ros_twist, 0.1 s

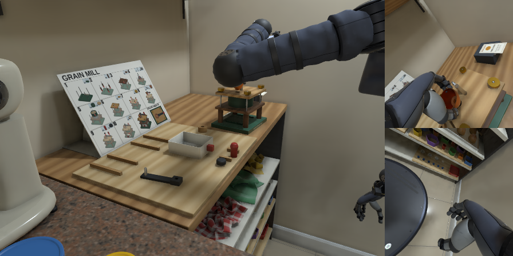R 96 -290 488, -37 0 -93, 93 0 -37, 60, tips 15 9 125, 21 84 126, 4 85 125, -12 85 122, -28 87 109. L 557 100 1105, 9 -4 -99, -98 18 -10, 46, tips 14 -14 124, 23 -75 125, 6 -76 125, -10 -42 56, -22 -42 51. Camera -155 956 1308, 71 -61 -35, -65 -76 -1

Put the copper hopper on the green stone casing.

right_twist: {linear: {x: 0.000, y: 0.000, z: 0.000}, angular: {x: 0.00, y: 0.00, z: 0.00}}
right_gripper: {position: 0.060}
right_thumb: {thumb_x: 0.000, thumb_y: 0.000, thumb_z: 0.000}
right_index: {index_x: 0.000, index_y: 0.000, index_z: 0.000}
right_middle: {middle_x: 0.000, middle_y: 0.000, middle_z: 0.000}
right_ring: {ring_x: 0.000, ring_y: 0.000, ring_z: 0.000}
right_little: {little_x: 0.000, little_y: 0.000, little_z: 0.000}
left_twist: {linear: {x: -0.004, y: 0.007, z: -0.020}, angular: {x: -0.06, y: -0.11, z: -0.01}}
left_gripper: {position: 0.031}
left_thumb: {thumb_x: 0.000, thumb_y: 0.000, thumb_z: 0.000}
left_index: {index_x: 0.000, index_y: 0.000, index_z: 0.000}
left_middle: {middle_x: 0.000, middle_y: 0.000, middle_z: 0.000}
left_ring: {ring_x: 0.000, ring_y: 0.000, ring_z: 0.000}
left_little: {little_x: 0.000, little_y: 0.000, little_z: 0.000}
